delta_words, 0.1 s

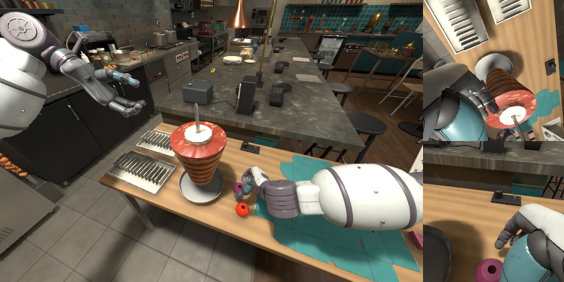R 130 570 360, -42 88 20, 43 0 90, 52, tips 21 9 153, 21 107 155, 9 54 92. L -226 188 426, 98 8 -18, 8 -100 -1, 43, tips 22 -26 153, 30 -89 155, 6 -89 155. Base. Head 6 41. Camera 623, 0 66 75, 100 0 0

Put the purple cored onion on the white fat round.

R left 1 down 16 away 1 tipaway 0 open 1t500500500i500500500m500500500 L right 0 open 1t500500500i500500500m500500500 B500500500 E501500
